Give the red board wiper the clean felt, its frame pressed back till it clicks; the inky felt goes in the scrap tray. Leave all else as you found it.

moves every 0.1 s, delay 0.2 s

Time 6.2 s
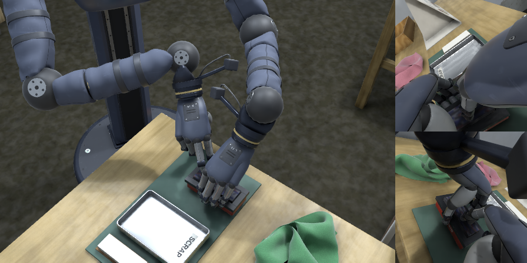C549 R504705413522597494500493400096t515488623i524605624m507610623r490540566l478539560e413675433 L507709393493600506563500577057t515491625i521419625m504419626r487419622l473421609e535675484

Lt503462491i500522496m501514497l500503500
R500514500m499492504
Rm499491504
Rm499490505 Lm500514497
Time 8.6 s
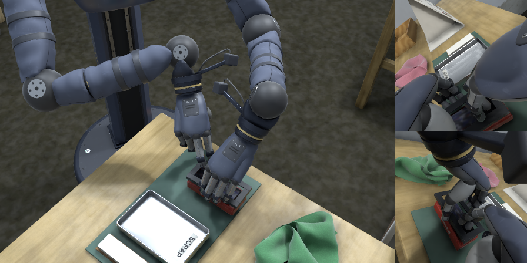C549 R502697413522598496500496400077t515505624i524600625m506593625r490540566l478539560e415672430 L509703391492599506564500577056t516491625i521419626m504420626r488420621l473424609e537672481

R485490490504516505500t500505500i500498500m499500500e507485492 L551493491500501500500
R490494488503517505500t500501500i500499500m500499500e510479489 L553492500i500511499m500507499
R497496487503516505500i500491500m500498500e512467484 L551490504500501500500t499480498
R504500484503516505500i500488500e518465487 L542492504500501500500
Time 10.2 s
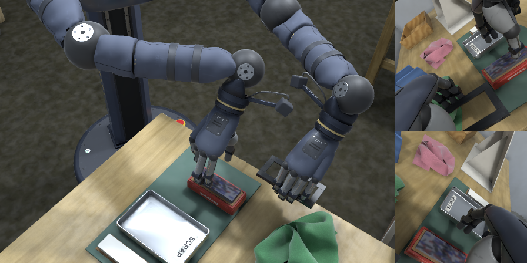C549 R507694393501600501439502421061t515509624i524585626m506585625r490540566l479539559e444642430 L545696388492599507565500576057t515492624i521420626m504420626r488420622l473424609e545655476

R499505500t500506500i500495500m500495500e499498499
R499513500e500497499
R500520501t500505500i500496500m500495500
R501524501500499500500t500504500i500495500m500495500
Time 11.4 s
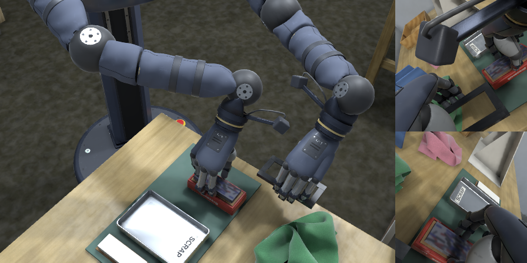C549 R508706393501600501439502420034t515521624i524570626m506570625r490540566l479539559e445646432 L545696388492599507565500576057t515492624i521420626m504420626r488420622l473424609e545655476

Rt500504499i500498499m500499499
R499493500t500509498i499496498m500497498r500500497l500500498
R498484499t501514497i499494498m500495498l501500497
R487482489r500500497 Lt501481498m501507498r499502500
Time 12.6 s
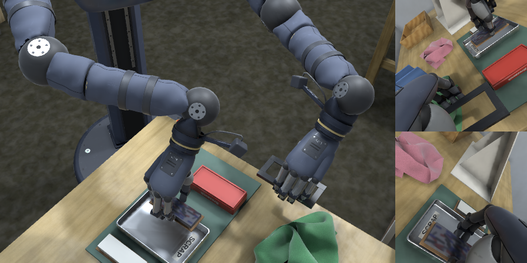C549 R483701372501600501439502421030t515522624i524568626m507568625r490540559l479540553e422643418 L545696388492599507565500576057t516492624i521420626m504420625r487420622l473424609e545655476

hold
R499500500r499501499l500501499
hold
hold
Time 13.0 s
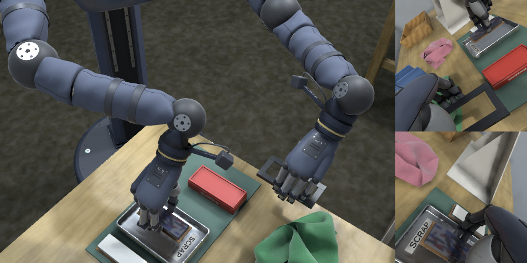C549 R480703369501600501439502420030t515522624i524568626m507568625r490541557l478541552e419644418 L545696388492599507565500576057t516492624i521420626m504420625r487420622l473424609e545655476

R500504500m499494498r500501499
R500509500
R500515500e502504502
R500518500
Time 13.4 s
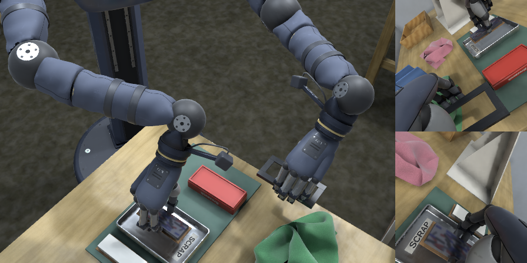C549 R480704369501600501439502420030t515522624i524568626m506568625r490542556l478542551e420645418 L545696388492599507565500576057t516492624i521420626m504420625r487420622l473424609e545655476

R500516500
R500511500
R500506500
hold
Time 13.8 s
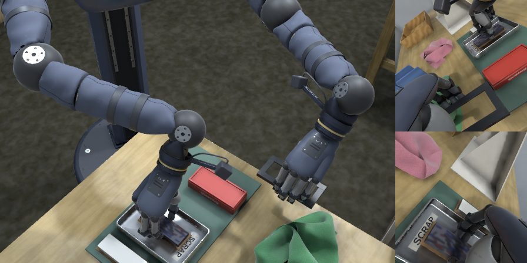C549 R480711369501600501439502421030t515522624i523568626m506568625r490542556l478542551e421647419 L545696388492599507565500576057t516492624i521420626m504420625r487420622l473424609e545655476

hold
Rt501511498i500494498m500495498r500501500
R499501500t500505499i500497499m500498499 Lt499481498i499510498r501503500
Rt500499500i500501500m500501500r500499500
R500499500t500498500i500502500m500502500r500499500
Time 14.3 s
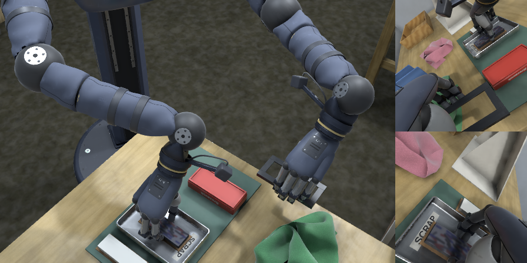C549 R480712369501600501439502420030t515522624i524568625m506568625r490543556l478542551e421648419 L545696388492599507565500576057t515492624i521420626m504420625r487420622l473424609e545655476

R500497500t500497500i500503500m500503500
R500494500t500497500i500504500m500504500
R500487500t500495500i500508500m500507500r500499502l500499501
R499479499t500497500r500499506l500499503
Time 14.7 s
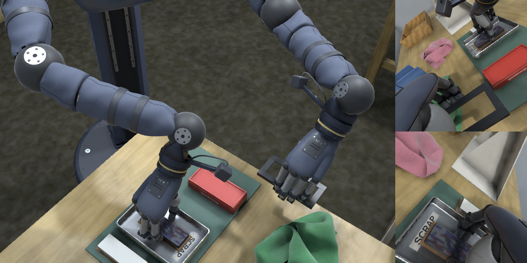C549 R479711369501600501439502420035t515520624i524570625m506570625r490542556l478542551e421647419 L545696388492599507565500576057t515492624i520420625m504420625r488420622l473424609e545655476

R488475492i500504500r500499506l500499503
R476477483l501498506
R465485475r500500502l500499503e472488490
R461492472500499500500r500500502l500500503e469491492
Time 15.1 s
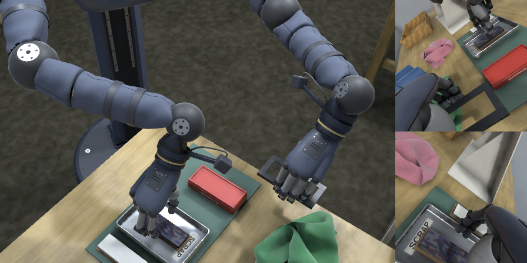C549 R478703368501600501440502420045t515516624i524577625m506577625r490541561l478541553e418644417 L545696388492599507565500576057t515492624i520420625m504420625r488420622l473424609e545655476

R466498476r500500502l500500502e474496495
R476500482r500500502e483499498
R487500490500500500500r500500502e491499499
R495500496l501500501
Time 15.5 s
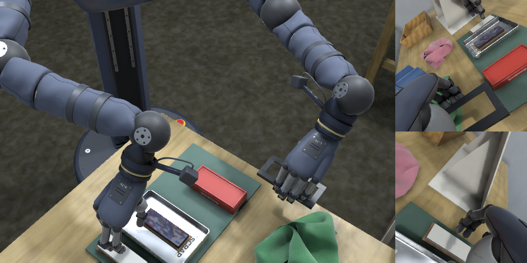C549 R462699356501600501440502420046t515516624i524577625m506577625r490541564l478540558e405641414 L545696388492599507565500576057t515492624i520420625m504420625r488420622l473424609e545655476

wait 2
Lt501480498i500510499
hold
R500501500
R499508500
R498517500
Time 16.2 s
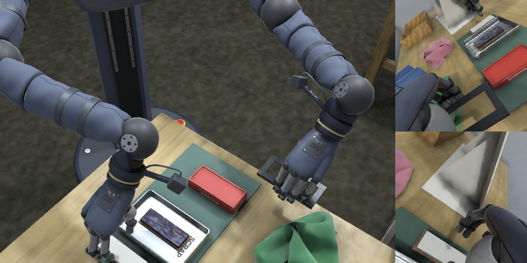C549 R459700354501600501440502420046t515516624i524577625m506577625r490541566l479539559e404641414 L545696388492599507565500576057t515492624i521420625m504420625r488420622l473424609e545655476

R498522499
R499523499
R499519500
R500513500
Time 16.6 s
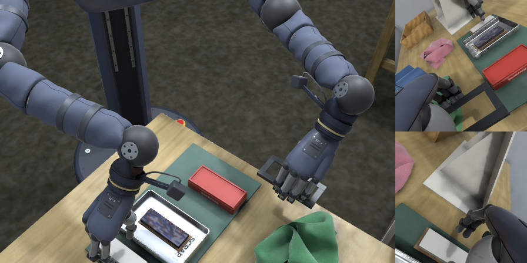C549 R459706354501600501440502420046t515516624i524577625m506577625r490541566l479539559e404644414 L545696388492599507565500576057t515492624i521420625m504420625r488421622l473424609e545655476

R500506500
hold
hold
hold
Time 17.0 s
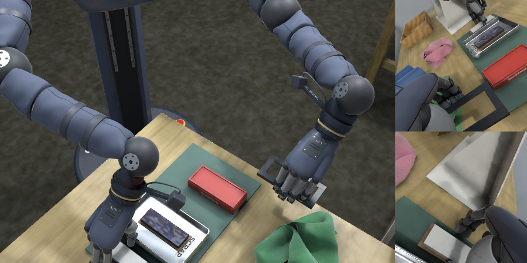C549 R459712354501600501440502420046t515516624i524577625m506577625r490541566l479539559e406647415 L545696388492599507565500576057t515492624i521420625m504420625r488421622l473424609e545655476

R499501500t500505500i500495500m500495500
R499503499
Ri500495500
Rt500504500i500495500m500495500
Ri500495500m500495500
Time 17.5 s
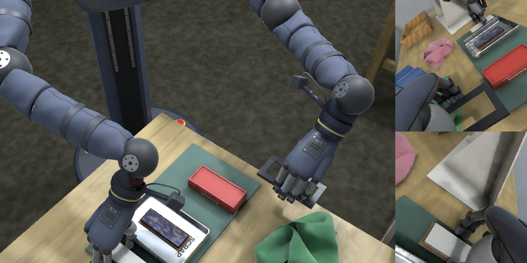C549 R459712354501600501440502420037t515520624i524573625m506572625r490541566l479539559e406647416 L545696388492599507565500576057t515492624i521420625m504420625r488421622l473424609e545655476

Rt500504500i500495500
Rt500499500i500499500m501500500
Rt500505499i499498499m500499499
R500498500t501510498i499496498m500496498r500500497l500500498
R500491501t501514497i499494498m500494498
